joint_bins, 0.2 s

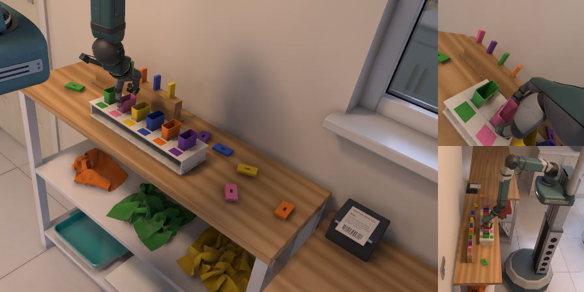R joints -18 70 110 -39 8, 518 171 93, 0 9 -100, 98 20 2, 34, tips 15 14 124, 15 81 125, 6 44 65. Torso joints 936. Camera -194 -680 737, 67 46 -58, 64 -75 15

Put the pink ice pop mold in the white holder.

128 119 135 130 126 104 128 126 128 128 130 128 128 128 128 128
